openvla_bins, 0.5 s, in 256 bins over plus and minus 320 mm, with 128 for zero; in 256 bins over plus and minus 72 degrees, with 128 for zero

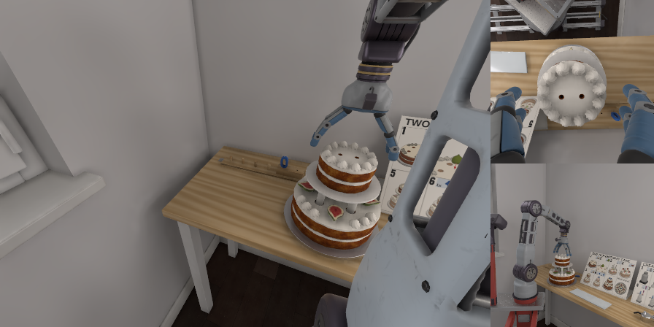R 251 -40 502, -3 87 50, -93 -21 32, 126, tips 19 -83 142, 18 83 141, -18 83 141, -18 -83 141. Base. Head -26 34. Camera 507, 0 -82 -57

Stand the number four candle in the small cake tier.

128 125 126 128 128 128 255 128 129 129 128 126 129 128 126 129 128 129 129 128 128 128 128 128
